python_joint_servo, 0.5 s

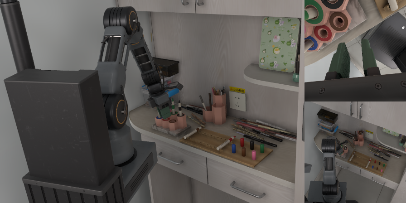R joints -2 33 115 -24 28 68, 491 -19 110, 11 -18 -98, -71 -70 5, 23. Torso joints 504. Base. Camera -865 -592 776, 84 39 -38, 37 -92 -11
arm.servo_j([-0.037, 0.579, 2.003, -0.411, 0.490, 1.179])
arm.gripper.move(0.023)
torso.move(0.504)
base.move(0.000, 0.000, 0.000)

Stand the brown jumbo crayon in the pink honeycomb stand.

arm.servo_j([0.157, 0.671, 1.832, 0.045, 0.786, 0.496])
